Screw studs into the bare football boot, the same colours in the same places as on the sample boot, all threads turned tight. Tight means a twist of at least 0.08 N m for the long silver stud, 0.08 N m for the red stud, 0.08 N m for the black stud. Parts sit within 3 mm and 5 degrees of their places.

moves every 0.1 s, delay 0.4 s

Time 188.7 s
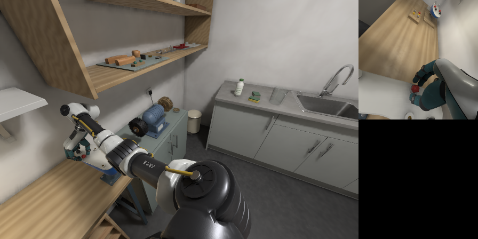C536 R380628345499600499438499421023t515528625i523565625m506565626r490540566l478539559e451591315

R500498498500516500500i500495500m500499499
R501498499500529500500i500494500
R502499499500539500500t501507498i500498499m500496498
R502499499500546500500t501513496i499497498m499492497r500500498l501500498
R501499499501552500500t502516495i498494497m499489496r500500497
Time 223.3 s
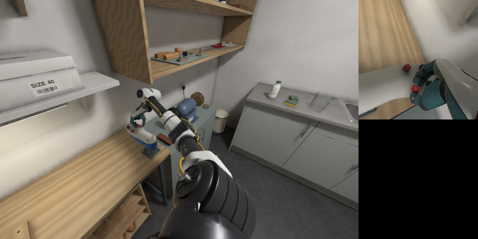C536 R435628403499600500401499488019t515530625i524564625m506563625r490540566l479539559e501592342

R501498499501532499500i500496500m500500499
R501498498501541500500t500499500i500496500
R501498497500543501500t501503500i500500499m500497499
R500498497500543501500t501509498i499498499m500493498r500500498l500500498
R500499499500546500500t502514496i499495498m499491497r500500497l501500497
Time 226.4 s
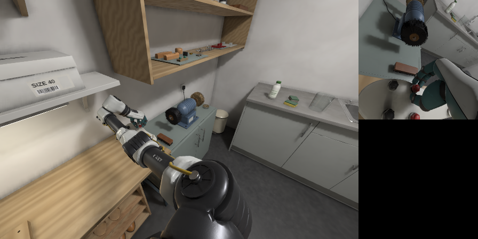C536 R435628403500600500581500558020t515528624i523562625m506563626r490542556l478542551e463595324

R501497498500446500500l500499503
R501497499500444501500r500500504l501498503
R500498499500445501500
R500498499500445501500r500500502l501499502
R500498498499445501500l500500501
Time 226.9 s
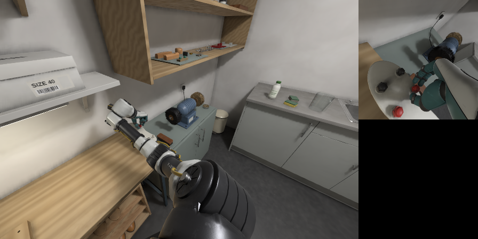C536 R436628403501600500514499599022t515529624i523565625m506566625r490540563l478540555e486610326

R500497499499448501500
R500497499499452501500l500501501
R500497500499456501500
R500497500499458501500l500501501
R501497501499458501500
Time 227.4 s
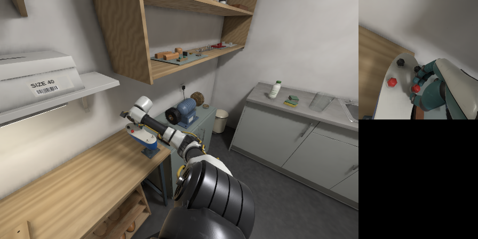C536 R435628402501600501427500568022t515529624i523565625m506566625r490540566l479538558e513602337

R501498500500460501500
R500498498500472501500
R499498497
hold
R502498498500500500500
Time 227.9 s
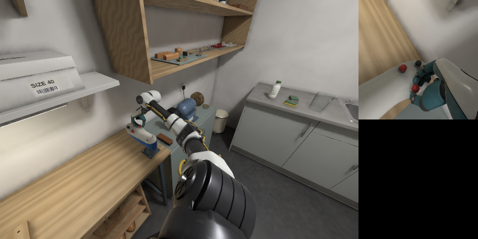C536 R435628403500600500400500499022t515529624i523565625m506566625r490540566l479539559e505593341

hold
hold
R500498499500501500500t500504500i500496500m500495500
R500498498500502500500
R501497498500504500500i500496500m500494500
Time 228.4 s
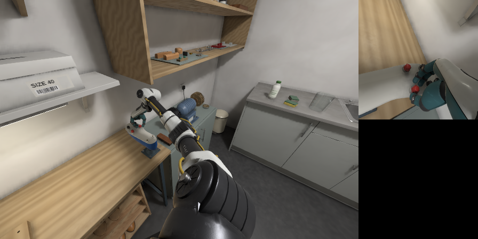C536 R435628403499600500401499488022t515529624i523565625m506566625r490540566l479539559e501592342

R501497498501507500500t500499500i500496500m500494500
R501498499501519500500i500496500m500494500
R501498499500533500500i500495500m500497499
R502498498500541500500t500501500i500499500m500498499
R501498498500543500500t501507499i499498499m499496498r500500499l500500499
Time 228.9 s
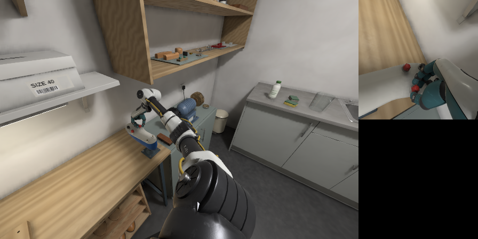C537 R435628403499600500400499494014t515531624i523560625m506560626r490540566l479539559e504593341

R501498498501543500500t501513497i499495498m499493497r500500497l500500497
R500499498501547500500t501514496i499494497m499492496l501500497
R500499498500551500500r500500497
R500498499500555500500t501513496i499492497m500491496r500500497l501501498
R500498499500556500500l500500498
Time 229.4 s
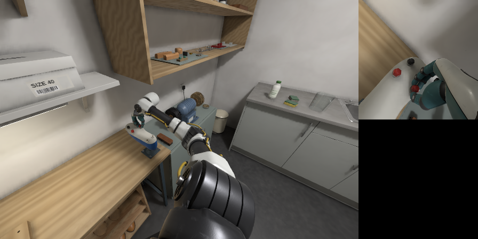C536 R435628403500600500418500558011t515532624i523558625m506558626r490540565l479539558e515599338

R500498499500556499500m500492497r500500497l500500498
R500498498500556499500i498493498r500500497l500500498
R500498498500554499500
R500498498500553499500i498494498r499501498l500501498
R500498498500547499500
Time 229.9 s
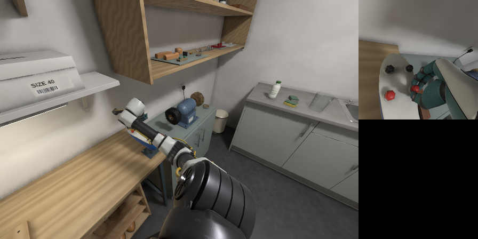C536 R436628403499600500499500600010t515532624i524557625m506556625r491540560l479540554e492611328

R500498498500538499500
R500498498500532499500t502514496r500501499l500501499
R500498498500528500500
R500498498500518500500
Rr500501499
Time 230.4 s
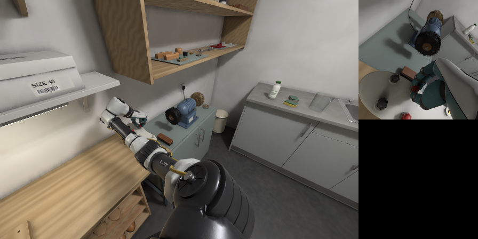C536 R436628403500600501574499567010t514532624i524557625m506556625r490541557l479541552e467599324

hold
hold
R500498498500499501500t501507498i499497499m500496498
R500498498500497500500t500499500i500499500m500499500
R500498498500496500500t500498500i500502500m500502500
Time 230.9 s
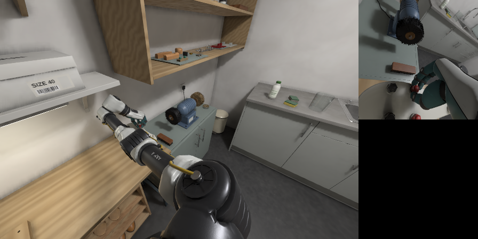C536 R436628403501600500590499544010t514532624i524557625m506556626r490542556l478542551e459588325

R500498499500494500500t500496500i500504500m500504500
R500498499500484500500t500495500i500506500m500509500r500499502l500499501
R501498499500473500500t500498500i500506500m500509499r500497503l501497503
R502499498500466500500i500503500m500507499r500499506l500498505
R502498498500459501500t501501500i500501500m500501500r500499504l500499503
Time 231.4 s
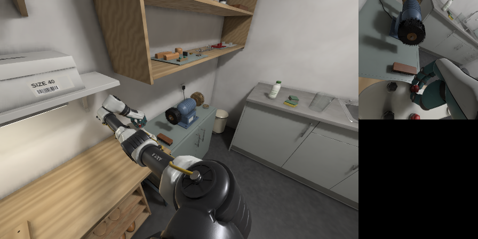C536 R436628403501600500587499549015t514530624i524560625m506559626r490542556l478542551e460590325

R502498498500451500500r500499503l500500502
R502498499500446500500m500498500r500500502l501500502
R501498499500445500500r500500502
R500498499500445501500m500499500r500500502
R500498498499445501500r500500502l500500502
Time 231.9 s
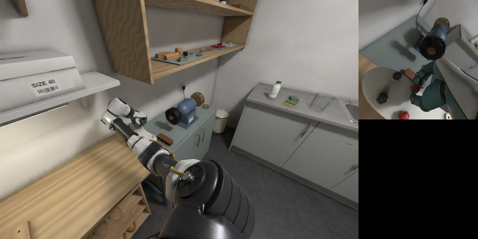C536 R436628403500600501540499592024t515528624i524565625m506567625r490540562l478539556e478608324

R500497498499445500500
R500497499499447501500r500501501l500500502
R500497499499451501500r500501501
R500497500499455501500
R500497500499457501500
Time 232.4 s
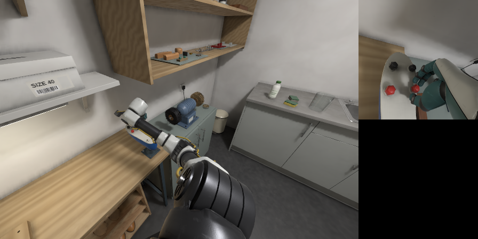C536 R436628403501600501447500584023t515528624i524565625m506565625r490540565l479539559e508606334

R500498501499458501500
R501498500499458501500
R500498498500466501500
R500497498500482501500
R500498498
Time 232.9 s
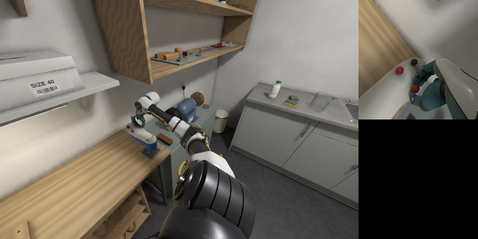C536 R436628403501600500402501519023t515528624i524565625m506565625r490541566l479539560e510595341

hold
R501498498500500500500
R501498498
hold
Rt500505500i500495500m500495500
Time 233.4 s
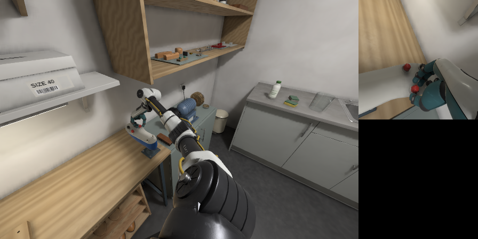C537 R435628403499600500401499489023t515528624i524565625m506565625r490541566l479539560e501592342

R501498498500501500500
R501498498500502500500i500494500m500495500
R501498498500504500500t500499500i500494500m500495500
R501498498501507500500t500499500i500494500m500495500
R501498499501520500500t500501500i500498500m500499500
R502498499500533499500t500507498i499498498m500497498r500500499l500500499
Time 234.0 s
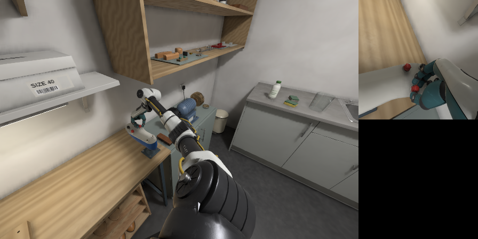C537 R435628403499600499401499490014t515531624i524560626m506561625r490541566l479539560e502592342

R502498498500540500500t501512497i499496498m499495497r500500497l500500497
R501498498501543501500t502514496i498493497m499492496l501500497
R500498498501543501500i498492497r500500497
R500498498500546500500i498491497r500500497l501501497
R500498499500551500500t501512496
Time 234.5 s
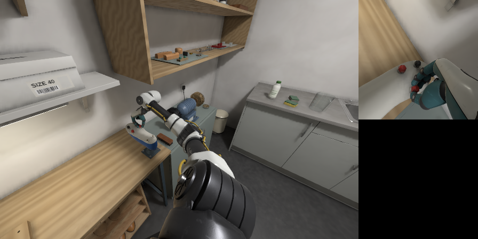C536 R436628403500600500405500530011t515533624i524558625m506559626r490541565l478539558e513596340

R500498499500555500500r500500497
R501498498500556500500i498493497r500500497l500500498
R501498498500556499500
R501498498500556499500r500501497l500500498
R500497498500555499500
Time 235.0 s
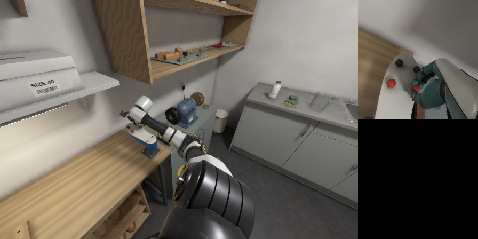C536 R435628403499600500460499592010t515533624i524557625m506558625r490540560l479540554e505608332

R501497498500554499500
R501497498500547499500r499501499l500501499
R501497498500539499500
R501497498500532499500
R501497498500528500500
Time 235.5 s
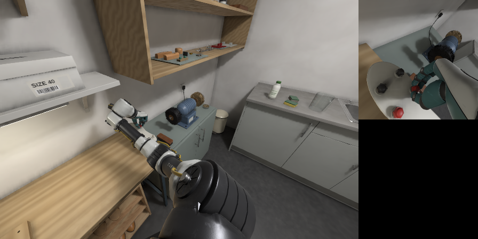C536 R436628403499600500553500585010t515533624i523557625m506558625r491541557l479540552e475606324

R500497497500517500500
hold
R501497497500501500500
hold
Rt501512497i499493498r500501499l500501500
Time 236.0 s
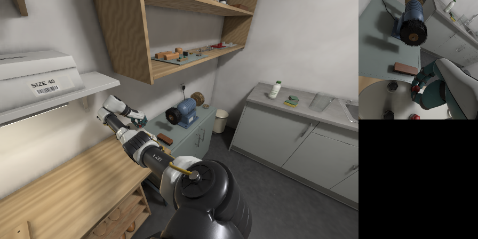C537 R436628403501600500589499545010t514533624i523557625m506559625r490542556l478541551e460589325

R501497498500499500500t500506499i500497499m500496499r500501500
R501497498500498500500t500499500i499500500m500501500r500499500l500499500
R501498498500497500500t500497500i499502500m500502500r500499500l500499500
R501498498500496500500t500496500i500504500m500504500
R501498498500488500500t500496500
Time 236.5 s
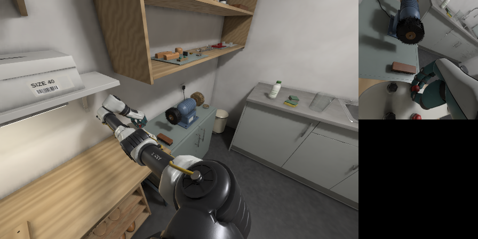C537 R436628403501600500589499545010t514533624i524557625m506559626r490543556l478542551e459588325

R501498498500477500500t500499500
R502498498500469500500i500503500m500503500r500500502l501500501
R502498499500462500500t501500500i500503500r500501504l501500503
R501498499500454501500r500499504l501499503
R501498499500448501500r500499503l501498506
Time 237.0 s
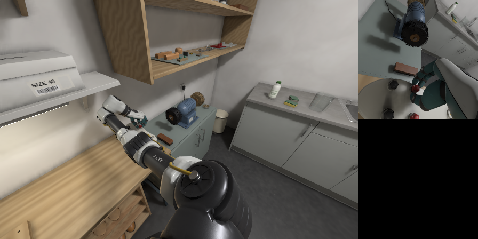C536 R436628403501600500580499560019t514529624i524562625m506563626r490541556l478541551e464595324

R501498498500445500500t500499500i500501500r500497504l500499504
R501498498500444500500l500500503
R500498498500444501500r500500502l500500502
R500497499500445501500r500500502
R500497499499446501500
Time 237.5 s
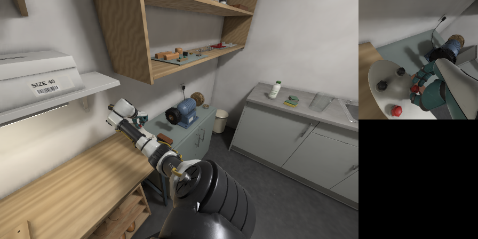C536 R436628403501600500511500599022t515529624i524565625m506566626r490540562l479539557e488610326

R500497499499449501500r500501502
R500498499499454501500r500501501
R500498500499457501500r500501501
R500498500499458501500
R501497500499458501500
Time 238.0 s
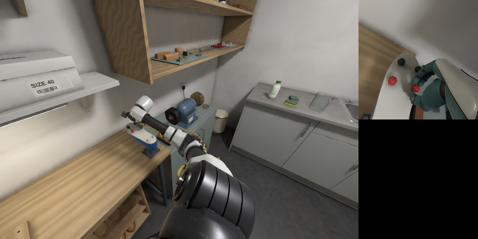C536 R435628402501600501424500565022t515528624i524565625m506566626r490539565l478539559e514601337

R500498499499461501500
R499498498500476501500
R499498498500490500500
hold
R502497498
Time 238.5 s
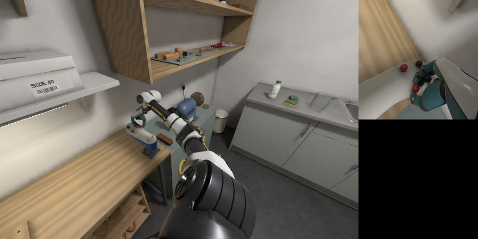C537 R436628403500600500400500497022t515528624i524565625m506566626r490540566l478539559e505593341

hold
Ri500499500m500498499
R500498498500501500500t500504500i500495500m500494499
R500498498500502500500
R501498498500503500500t500504500i500495500m500495500
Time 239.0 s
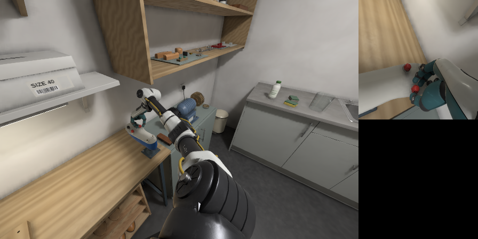C536 R435628403500600500401500488022t515528624i524565625m506566626r490540566l478539559e501592342

R501498498501504500500t500499500i500495500m500496500
R501498499501514500500i500495500m500496500
R501498499500529500500i500498500m500495500
R502498498500539500500i500500499m500498500
R502498498501541501500t501506499i499496499m500498499
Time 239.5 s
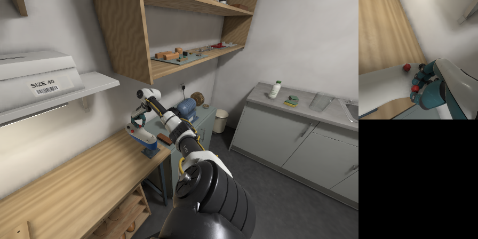C537 R435628402500600500400500492014t515531624i524559626m506559625r490540566l478539559e503592341

R501499498501542501500t501511497i499494498m500495497r500500497l500501498
R501499498500545500500t501515496i498492498m500493496l501500497
R500499498500550500500t501512496i498492497m500492496r500500497l501501497
R500499499500554500500t501511497r500500497l501501498
R501499499500556500500r500500497l500500498
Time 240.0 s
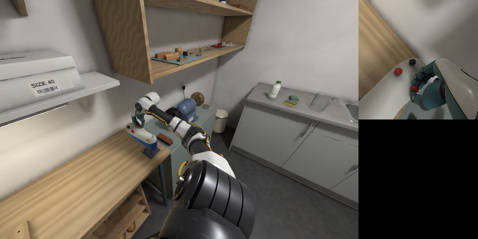C536 R435628403499600501414499551011t515532624i524557626m506558626r490540565l478539559e516598339

R501499499500556499500r500500497l500500498
R501499498500555499500r500500497l500500498
R501499498500556499500
R501499498500554499500i499494498r500501498l500501498
R501498497500550499500
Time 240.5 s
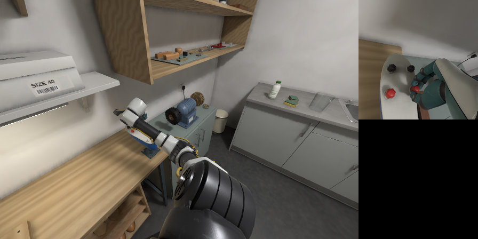C536 R436628403499600500490499600010t515532624i524556625m507558625r490540560l479540554e496610329

R501498497500541499500
R501498498500534499500t501512496m499493497r499501499l500501499
R501498498499531499500
R501498497500522500500t501509497i499496498m499494497r500501499
R501498497500510500500t501508498m500495498r500501499
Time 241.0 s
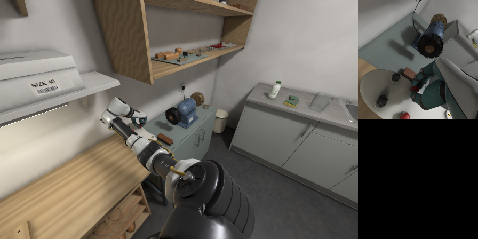C536 R436628403500600501571499570010t515532624i524556625m507558625r490541558l478541552e468600324

Rt501509497i498495498m500494497
Rt501511497i498494498m500493497r500501499
Rt501512497
Rt501508498i499496499m499495498
R501498497500498500500t500502500i500499500m500499500
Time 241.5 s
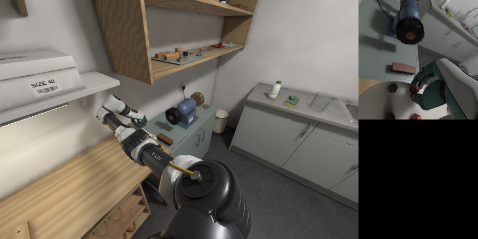C537 R436628403501600500590499544010t515532624i524556625m506558625r490542556l478542551e459588325

R501498497500497500500t500498500i500501500m500502500r500499500
R501499498500496500500t500496500i500503500m500504500
R501499498500492501500t500495499i500504499m500504499
R501498498500481501500t500497500
R501498498500471500500t500501500
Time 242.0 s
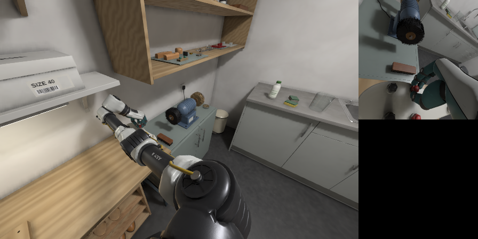C537 R436628403501600500589499546012t515532624i524558626m507559626r490542556l478542551e460589325

R502498499500465500500t500502500i500503500m500503500r500500502l500499501
R501498499500457500500t500501500i500503500r500499504l500500503
R501498499500450500500r499501505l501498505
R501498499500446500500i500502500r500499506l500499503
R501498499500444500500t500499501i500501501l501498504
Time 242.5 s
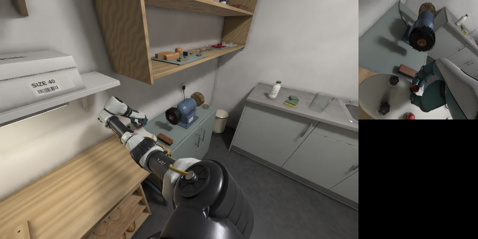C536 R436628403501600500566499575019t515529624i524562625m507564625r490542556l478542551e469602324

R500497499500444501500r500498503
R500498498499444501500r500500502l501499503
R500497498499446501500r500500502
R500497498499448501500
R500497499499452501500l500500501
